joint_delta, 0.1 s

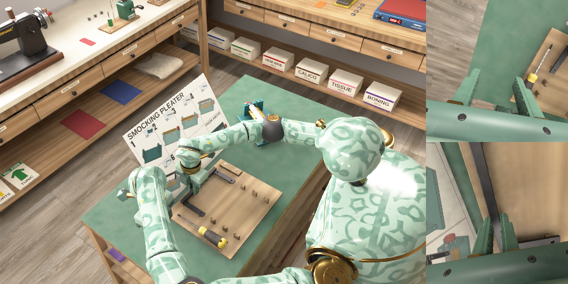R joints 95 -1 -83 53 -135 111 -65, 602 2 28, 1 0 -100, -99 14 -1, 12. L joints 124 45 -99 90 146 -119 85, 542 260 184, 0 0 -100, 0 -100 0, 52. Torso joints 249. Base. Camera 107 659 1097, 37 -60 -71, -87 -49 -4

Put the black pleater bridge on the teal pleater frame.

R510502500505503509498488 B500500500
